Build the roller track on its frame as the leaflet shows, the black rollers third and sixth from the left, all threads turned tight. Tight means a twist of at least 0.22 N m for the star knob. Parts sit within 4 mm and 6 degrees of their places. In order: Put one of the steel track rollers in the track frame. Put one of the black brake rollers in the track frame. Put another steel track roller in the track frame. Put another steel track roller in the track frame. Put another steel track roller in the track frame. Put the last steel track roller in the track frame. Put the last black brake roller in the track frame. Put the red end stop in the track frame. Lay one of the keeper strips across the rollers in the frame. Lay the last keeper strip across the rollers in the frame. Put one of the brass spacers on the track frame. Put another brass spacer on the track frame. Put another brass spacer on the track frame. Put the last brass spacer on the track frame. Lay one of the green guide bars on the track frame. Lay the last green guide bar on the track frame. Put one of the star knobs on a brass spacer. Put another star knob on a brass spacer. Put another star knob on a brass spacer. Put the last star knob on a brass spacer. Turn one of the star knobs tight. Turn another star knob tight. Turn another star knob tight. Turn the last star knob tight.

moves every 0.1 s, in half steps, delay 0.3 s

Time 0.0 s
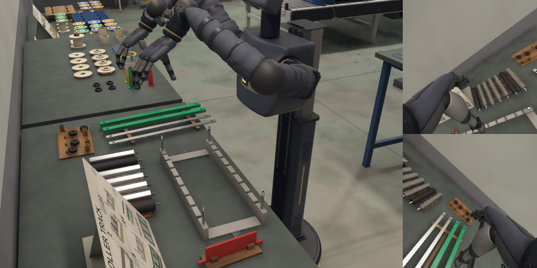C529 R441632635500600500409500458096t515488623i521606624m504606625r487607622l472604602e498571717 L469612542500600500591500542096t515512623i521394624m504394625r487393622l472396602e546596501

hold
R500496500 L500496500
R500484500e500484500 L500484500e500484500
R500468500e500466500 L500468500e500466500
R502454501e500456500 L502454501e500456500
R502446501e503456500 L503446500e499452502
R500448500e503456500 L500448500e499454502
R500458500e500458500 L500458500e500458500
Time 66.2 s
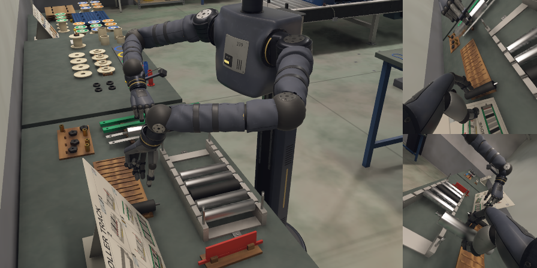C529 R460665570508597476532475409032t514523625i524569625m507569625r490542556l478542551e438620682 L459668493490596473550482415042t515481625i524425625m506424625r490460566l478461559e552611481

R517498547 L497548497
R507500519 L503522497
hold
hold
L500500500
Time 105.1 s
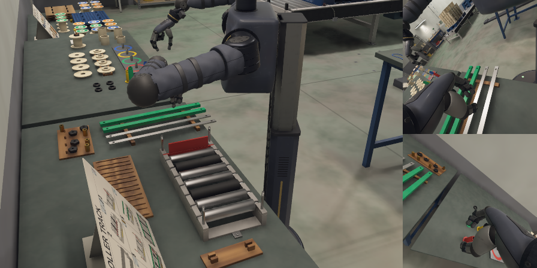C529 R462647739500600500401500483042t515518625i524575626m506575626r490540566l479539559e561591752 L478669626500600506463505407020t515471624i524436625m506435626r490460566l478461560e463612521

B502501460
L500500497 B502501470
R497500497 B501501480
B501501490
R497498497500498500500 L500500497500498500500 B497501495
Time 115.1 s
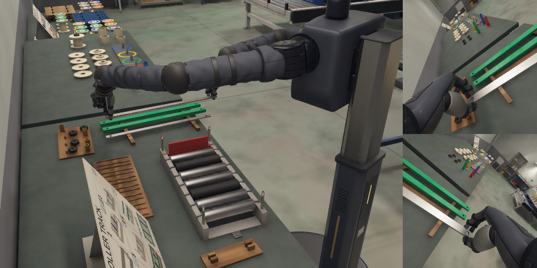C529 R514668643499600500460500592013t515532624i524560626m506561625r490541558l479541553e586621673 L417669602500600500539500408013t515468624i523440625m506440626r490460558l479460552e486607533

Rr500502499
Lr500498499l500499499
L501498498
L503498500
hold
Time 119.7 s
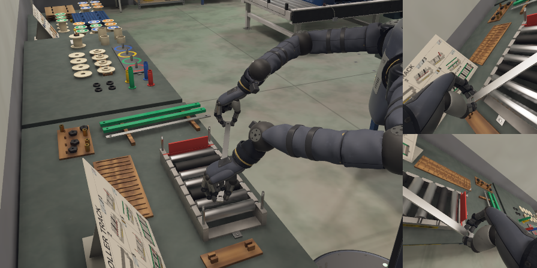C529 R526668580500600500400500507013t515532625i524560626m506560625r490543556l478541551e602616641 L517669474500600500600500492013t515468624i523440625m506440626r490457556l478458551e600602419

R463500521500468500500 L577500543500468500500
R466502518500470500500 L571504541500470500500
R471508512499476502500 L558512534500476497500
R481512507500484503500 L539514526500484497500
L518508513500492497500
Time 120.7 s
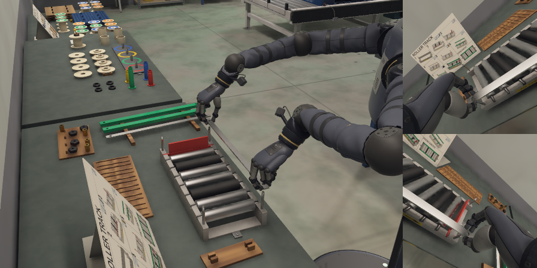C529 R510671589500600500406500466013t515532625i524560626m506560625r490543556l478541551e601617640 L547671489500600500594500534013t515468624i523440625m506440626r490457556l478458551e595604422

hold
hold
R500512497 L501512498
R498524496 L500526497
R498526496 L500528497
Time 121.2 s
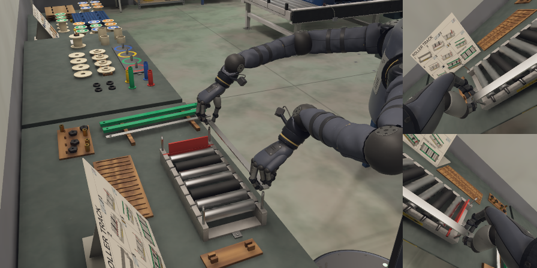C529 R511671589500600500406500466013t515532625i524560626m506560625r490543556l478541551e601616640 L546671489500600500594500534013t515468624i523440625m506440626r490457556l478458551e595604422

R498518499 L500520500
R501510498 L502510501
R503502500
Lm500506498
hold
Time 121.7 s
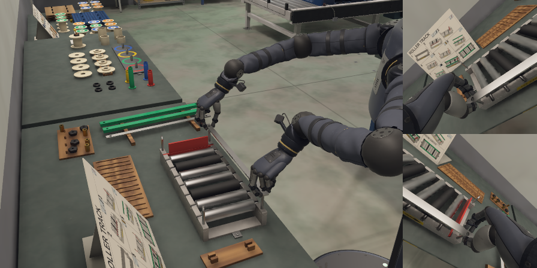C529 R510676588500600500406500466013t515532625i524560626m506560625r490543556l478541551e601618639 L546676488500600500594500534013t515468624i523440625m506440626r490457556l478458551e594605422

R500500500 L500500500
R500506500 L500506500
R501512498 L500512500
R501514498 L500514500
R500514500 L500512500
L500508500
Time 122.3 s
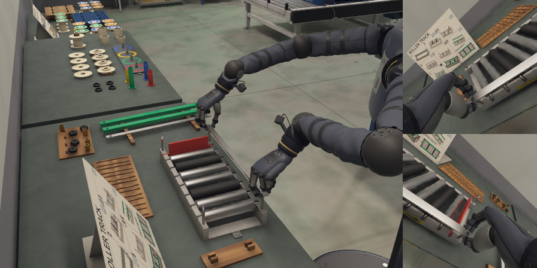C529 R510676588500600500406500466013t515532625i524560626m506560625r490543556l478541551e601619639 L546677488500600500594500534013t515468624i523440625m506439626r490457556l478458551e594605423

hold
hold
hold
R503516500 L504514501
R504532501 L504530501
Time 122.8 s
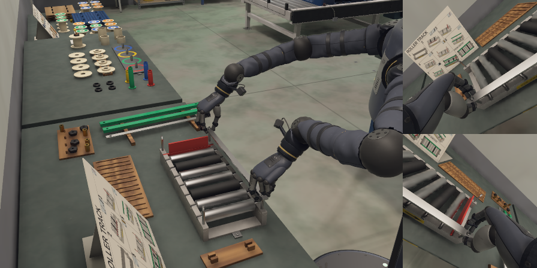C529 R510679588500600500406500466013t515532625i524560626m506560625r490543556l478541551e601620638 L546679488500600500594500534013t515468624i523440625m506439626r490457556l478458551e593606423

R504542501t501513496i499493498m500496499 L503540503
R502542501 L503540503
R503534500 L503532500
R501522498 L503522500e488502511
L502512501
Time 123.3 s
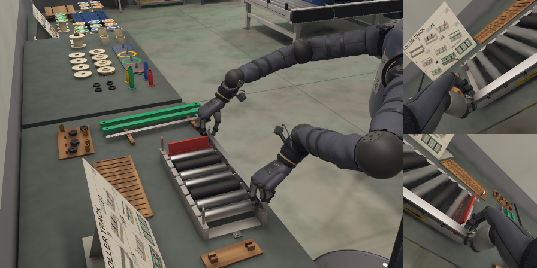C529 R511686588500600500406500466013t515532624i524561626m506561626r490543556l478541551e601623637 L547686488500600500594500534013t515468624i523439625m506439626r490457556l478458551e592607424

R502504501 L502504501500500500500
R502500501
L502498501
Rt501509498i499494498m500496498 Lt501491498i499505499m500506498
Rt500503499i500498499m500499499 Lt500497499i500502499m500502499
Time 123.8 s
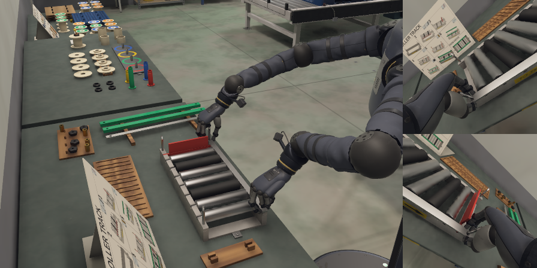C529 R511690588500600500406500466013t515532624i524561626m506561626r490543556l478541551e602626636 L547691488500600500594500534013t515467624i523439625m506439626r490457556l478458551e589608426

Rt500499500i500501500m500501500 Lt500501500i500499500m500499500
Rt500498500i500502500m500502500 Lt500502500i500498500m500498500
Rt500497500i500503500m500503500 Lt500503500i500497500m500497500
Rt500496500i500504500m500504500 Lt500504500i500496500m500496500
Rt500496500i500506500m500505500r500498504l500500503 Lt500505500i500495500m500494499r500502504l500502504
Ri500504500l500499503 L500500500i500497500m500496499r500501504l500501503
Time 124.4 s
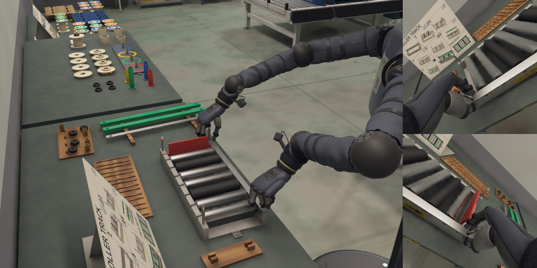C529 R511690588500600500406500466017t515531625i524562626m506562626r490543556l478541551e602626636 L547690488500600500594500534017t514469624i524437626m507437627r490457556l478458551e589608426

Rr500498507l501498506 Lt501502500m500498499r500502507l501502506
Rr500500504l500499503 Ll501501503
Rr500500504l500500503 Lm500501500r500500504l500500502
Rr500500502l500500502 Lr500500502l500500502
Rr500500502 Lr500500502
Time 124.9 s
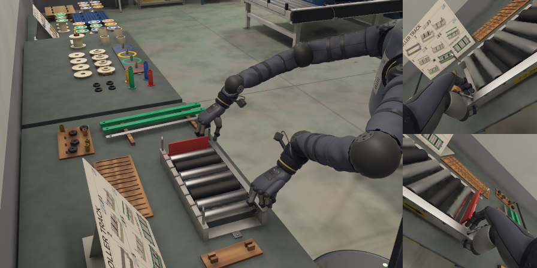C529 R511690588500600500406500466027t515526625i524568626m507568626r490541560l478540555e602626636 L547690488500600500594500534027t514474624i524432626m507431625r490459560l478460554e589608426

Rr500500502
Rl501500501 Lr500500502l500500502
R500496500r500499501 L500496500
R500478500 L500478500l501500501
R500454500l500499501 L500454500
R500428500e494456516 L502428501
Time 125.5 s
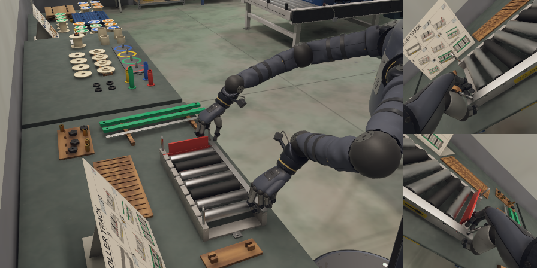C529 R511690588500600500406500466027t515526625i524568626m507568626r490541566l479540559e602626636 L547690488500600500594500534027t515474624i524432626m507432625r490459566l478461559e589608426

R501412498e495450517 L502412501
R503420500 L502422501
R502444501 L500446500
R500474500 L500474500
R498492499
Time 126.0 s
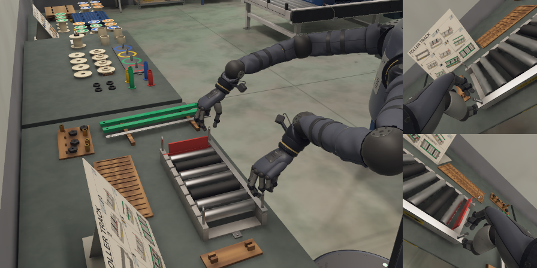C529 R511674588500600500406500466027t515526625i524568626m507568626r490540566l479539560e601618639 L547674488500600500594500534027t515474624i524432626m507432625r490459566l479461559e594604423

L500500500
hold
B501500499
B506500494
B517500485
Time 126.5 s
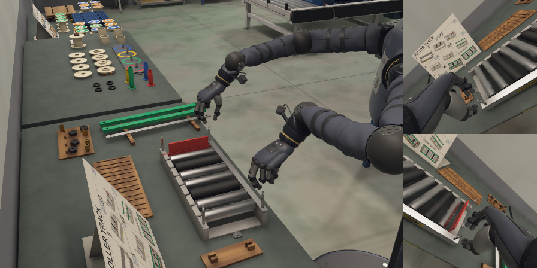C529 R511669588500600500406500466027t515526625i524568626m507568626r490540566l479539560e601615640 L547669488500600500594500534027t515474624i524432626m507432625r490459566l479461559e596603421

B529500477
R492508509 B540500472
L492504506 B549499463
R497504503 L495502503 B556499454
R502500504 B561499449
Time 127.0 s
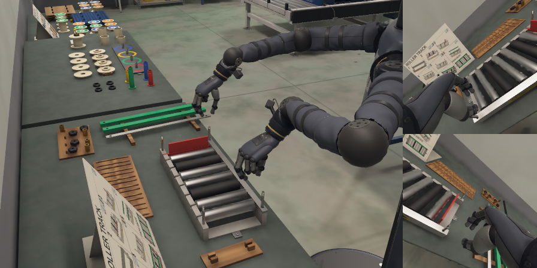C529 R507668603499600500404499473027t515526625i524568626m507568626r490540566l479539560e601615647 L536668501500600500596500527027t515474624i524432626m507432625r490459566l479461559e582603429

R502500504 L502498504 B564498444
B564498440
B563498442
B559498445
B553499449
